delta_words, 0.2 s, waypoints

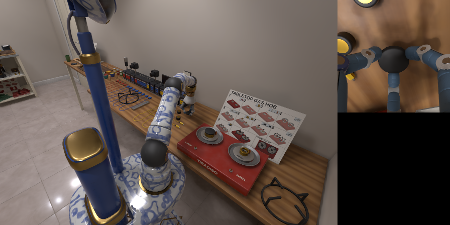R 160 684 1030, 1 100 1, 100 -1 -4, 37, tips 0 -27 146, 23 13 146, -23 13 146. Base. Camera 731, 1 56 83, 100 -1 0

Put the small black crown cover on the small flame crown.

R right 9 up 45 near 16 cw 1 close 15t500511496i487492494m512493494 B500500500
